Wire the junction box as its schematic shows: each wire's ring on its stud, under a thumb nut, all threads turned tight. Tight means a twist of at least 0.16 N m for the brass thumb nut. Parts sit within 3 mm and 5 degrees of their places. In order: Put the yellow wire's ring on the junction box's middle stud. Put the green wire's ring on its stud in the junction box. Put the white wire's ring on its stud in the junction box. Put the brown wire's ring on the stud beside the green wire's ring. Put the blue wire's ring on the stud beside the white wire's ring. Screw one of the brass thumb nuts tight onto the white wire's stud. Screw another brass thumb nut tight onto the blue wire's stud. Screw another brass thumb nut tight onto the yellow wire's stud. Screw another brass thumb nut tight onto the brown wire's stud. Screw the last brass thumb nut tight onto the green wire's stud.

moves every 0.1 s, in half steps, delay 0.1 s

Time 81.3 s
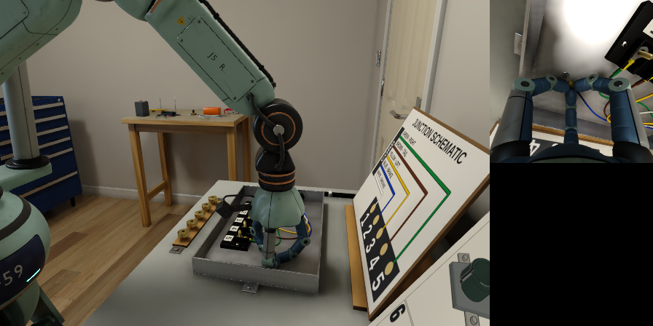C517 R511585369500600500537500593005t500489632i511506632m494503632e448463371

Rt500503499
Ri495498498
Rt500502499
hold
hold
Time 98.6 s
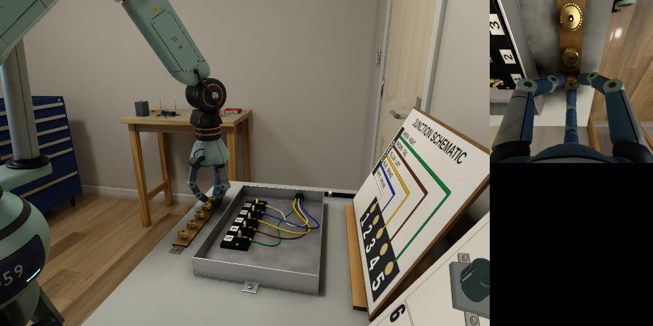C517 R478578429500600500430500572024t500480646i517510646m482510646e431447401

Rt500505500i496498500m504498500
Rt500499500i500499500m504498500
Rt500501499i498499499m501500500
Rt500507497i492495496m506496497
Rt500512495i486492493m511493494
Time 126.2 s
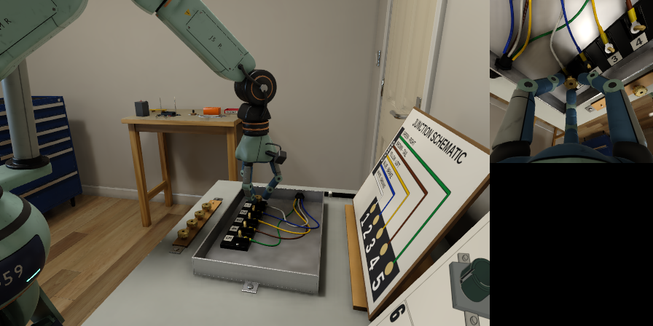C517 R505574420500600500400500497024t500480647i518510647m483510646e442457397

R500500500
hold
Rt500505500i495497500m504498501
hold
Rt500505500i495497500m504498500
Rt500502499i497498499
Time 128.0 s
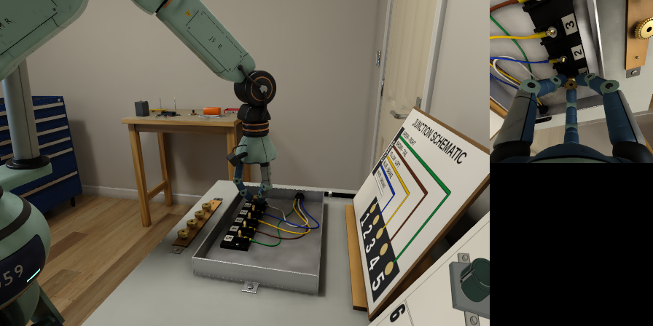C517 R505575420500600500467500594017t500483647i514508646m486508646e442457397

R498500499502610501500m512492493
R497500501501612503500
R497500501501614503500
R497500501500612500500
R497498501500612500500
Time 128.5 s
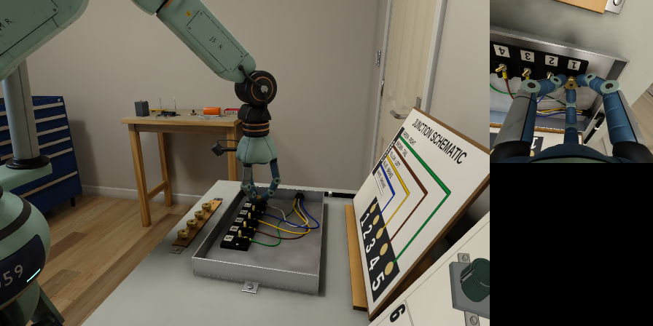C517 R505575420500600500565500576017t500484646i514508646m485508647e442457397

R497498501502610501500
R499500502502612501500
R499500502502612501500
R499498502502612501500
R499498502500610500500
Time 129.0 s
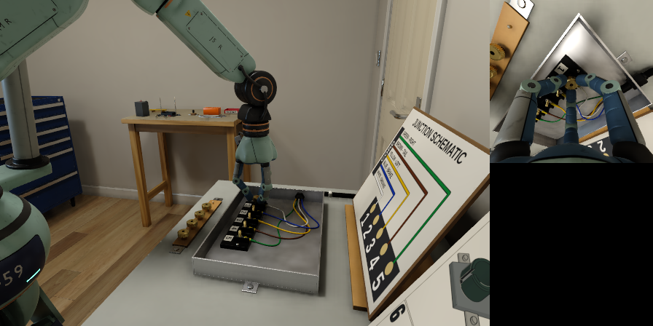C517 R505575420500600500598500482017t500484646i514509646m485508647e442457397

R499500502500612500500
R499500502502612501500
R499498502502612501500
R499498502500612500500
R499500502500610500500
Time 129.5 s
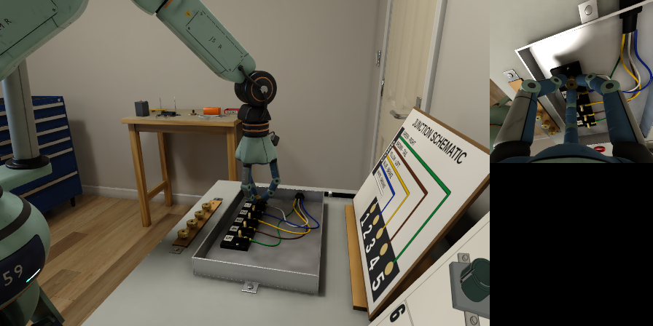C517 R505575420500600500535500406017t500484646i514509647m486508646e442457397

R499500502500612500500
R500498500500612500500
R500498500500610500500
R500500500500604500500
R500500500500566500500
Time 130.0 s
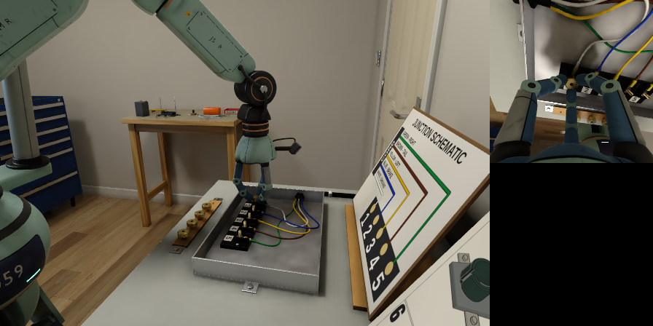C517 R505575420500600500438500422017t500484646i515508647m486508646e442457397

R500498500500524500500
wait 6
Rt500505498i494496497m506496497
Rt500501500i499500500m501500500
Rt500498500i502501500m498501500
Rt500498500i502501500m498501500
hold
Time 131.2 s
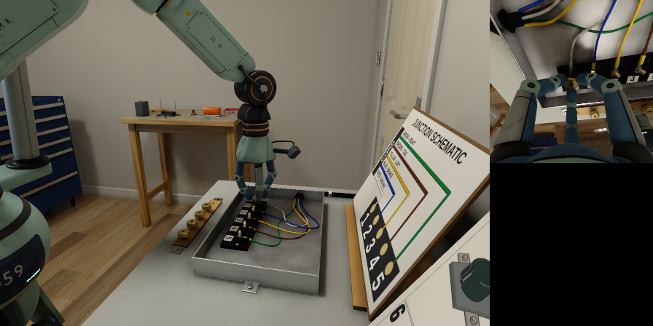C517 R505575420500600500418500443021t500482647i517509647m484509647e442457397

hold
R500496500500478500500
R499492502500436500500t500499500
R499492502500408500500m499500500
R500496500500398500500
R500498500500396500500
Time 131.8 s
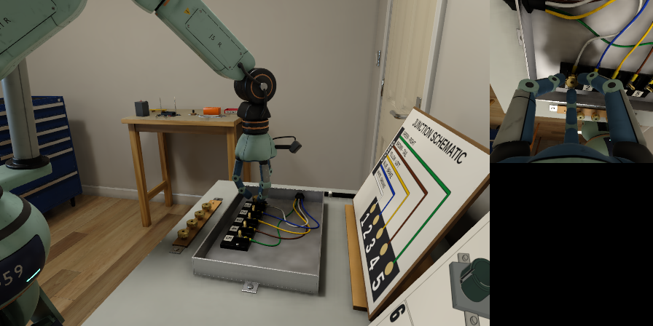C517 R505574421500600500447500415023t500480647i517510647m484510647e441457397

R500498500500396500500
R500500500500394500500
R500500500501394498500
R500500500501396498500
R501500498500396500500
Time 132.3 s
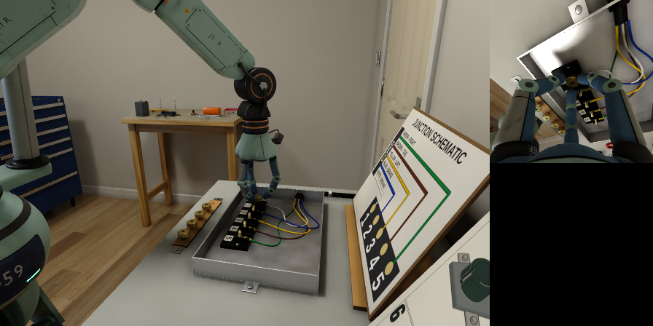C517 R505573421500600500540500408023t500480647i517510647m483510647e441456397

R501500498498396499500
R500500500498394499500
R499500502500396500500
R500500500500396500500
R501502498498396499500
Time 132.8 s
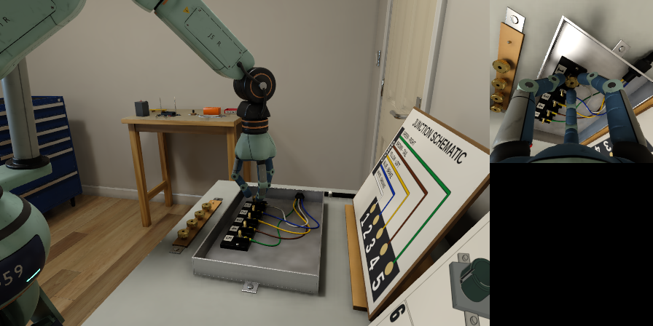C517 R505573421500600500598500482023t500480647i517510647m483510647e441456397

R500508500498396499500
R499510502500420500500
R500504500500460500500
hold
R500500500
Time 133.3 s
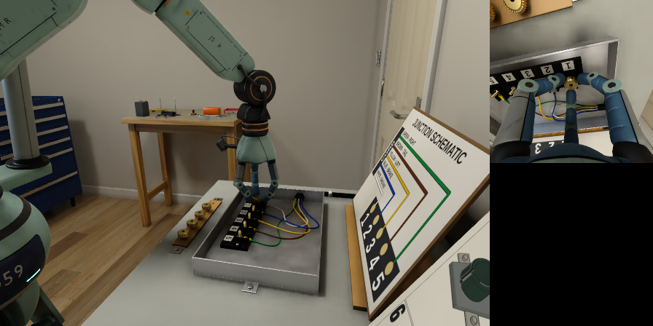C517 R505575420500600500584500555024t500480647i517510647m482510647e442457397

hold
hold
hold
R500502500
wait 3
Rt500506500i495497500m505498500
hold
